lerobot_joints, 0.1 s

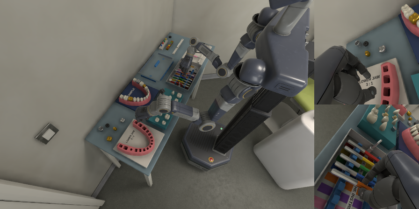R joints -28 20 49 84 23 -107 -99, 419 -146 48, -1 3 -100, 6 100 3, 0, tips 15 37 124, 16 57 125, 6 45 65, -10 42 58, -22 41 52. L joints 45 24 -13 101 15 -88 -12, 475 416 174, 0 0 -100, -97 -26 0, 8, tips 15 -31 124, 15 -63 125, 6 -44 75, -10 -40 66, -21 -39 60. Torso joints 710. Base. Camera 201 781 1025, 25 -48 -84, -89 -46 0
{"right_j1.pos": -28.2, "right_j2.pos": 20.3, "right_j3.pos": 49.3, "right_j4.pos": 84.3, "right_j5.pos": 22.8, "right_j6.pos": -107.3, "right_j7.pos": -99.2, "right_grip.pos": 0, "right_thumb_x.pos": 14.8, "right_thumb_y.pos": 36.8, "right_thumb_z.pos": 123.9, "right_index_x.pos": 16.0, "right_index_y.pos": 57.3, "right_index_z.pos": 125.1, "right_middle_x.pos": 6.4, "right_middle_y.pos": 44.9, "right_middle_z.pos": 65.0, "right_ring_x.pos": -9.7, "right_ring_y.pos": 41.7, "right_ring_z.pos": 57.7, "right_little_x.pos": -21.8, "right_little_y.pos": 41.3, "right_little_z.pos": 52.4, "left_j1.pos": 44.9, "left_j2.pos": 23.9, "left_j3.pos": -13.3, "left_j4.pos": 100.8, "left_j5.pos": 14.9, "left_j6.pos": -87.8, "left_j7.pos": -11.8, "left_grip.pos": 8, "left_thumb_x.pos": 14.9, "left_thumb_y.pos": -30.6, "left_thumb_z.pos": 124.1, "left_index_x.pos": 15.4, "left_index_y.pos": -63.0, "left_index_z.pos": 125.3, "left_middle_x.pos": 6.4, "left_middle_y.pos": -43.9, "left_middle_z.pos": 74.8, "left_ring_x.pos": -10.0, "left_ring_y.pos": -39.9, "left_ring_z.pos": 66.0, "left_little_x.pos": -21.5, "left_little_y.pos": -39.0, "left_little_z.pos": 59.7, "t1.pos": 709.9, "forward.pos": 0.0, "left.pos": 0.0, "turn_left.pos": 0.0}

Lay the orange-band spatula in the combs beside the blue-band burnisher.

{"right_j1.pos": -29.2, "right_j2.pos": 18.6, "right_j3.pos": 50.1, "right_j4.pos": 84.3, "right_j5.pos": 24.5, "right_j6.pos": -104.5, "right_j7.pos": -98.9, "right_grip.pos": 1, "right_thumb_x.pos": 16.0, "right_thumb_y.pos": 43.0, "right_thumb_z.pos": 122.1, "right_index_x.pos": 16.8, "right_index_y.pos": 51.3, "right_index_z.pos": 123.3, "right_middle_x.pos": 6.4, "right_middle_y.pos": 44.9, "right_middle_z.pos": 64.0, "right_ring_x.pos": -9.8, "right_ring_y.pos": 41.5, "right_ring_z.pos": 57.8, "right_little_x.pos": -21.4, "right_little_y.pos": 40.9, "right_little_z.pos": 53.1, "left_j1.pos": 44.9, "left_j2.pos": 23.9, "left_j3.pos": -13.3, "left_j4.pos": 100.8, "left_j5.pos": 14.9, "left_j6.pos": -87.8, "left_j7.pos": -11.8, "left_grip.pos": 9, "left_thumb_x.pos": 14.8, "left_thumb_y.pos": -30.1, "left_thumb_z.pos": 124.8, "left_index_x.pos": 14.8, "left_index_y.pos": -63.5, "left_index_z.pos": 125.5, "left_middle_x.pos": 6.3, "left_middle_y.pos": -43.8, "left_middle_z.pos": 74.8, "left_ring_x.pos": -10.0, "left_ring_y.pos": -39.9, "left_ring_z.pos": 66.1, "left_little_x.pos": -21.2, "left_little_y.pos": -39.1, "left_little_z.pos": 59.8, "t1.pos": 709.9, "forward.pos": 0.1, "left.pos": 0.1, "turn_left.pos": 0.0}
